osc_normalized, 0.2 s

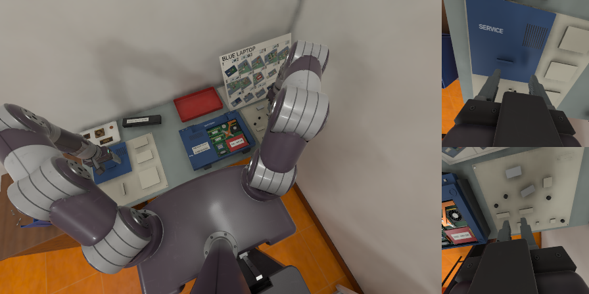R 388 -478 138, 0 0 -100, 0 -100 0, 24. L 446 346 78, 3 1 -100, 1 -100 -1, 62. Base. Camera -3 -25 866, 37 -16 -91, -40 -92 0

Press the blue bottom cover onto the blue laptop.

[0.001, 0.002, 0.001, 0.000, 0.000, 0.000, 0.50, 0.058, 0.117, -0.054, -0.015, 0.038, 0.001, -0.33, 0.000, 0.000, 0.000]
